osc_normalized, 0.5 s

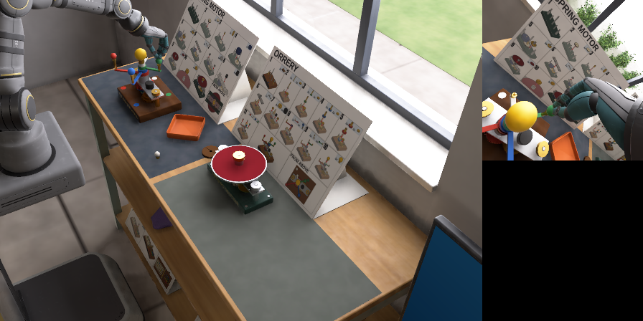R 531 192 177, 0 0 -100, 100 -6 0, 0, tips 13 35 104, 20 43 105, 5 42 105. Base. Camera 2 -1208 1043, 38 64 -66, 86 -51 0

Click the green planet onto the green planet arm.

[-0.005, -0.001, -0.073, 0.000, 0.000, 0.000, 1.00, 0.006, 0.056, -0.023, -0.005, -0.033, -0.014, -0.004, -0.026, -0.011, 0.000, 0.000, 0.000]
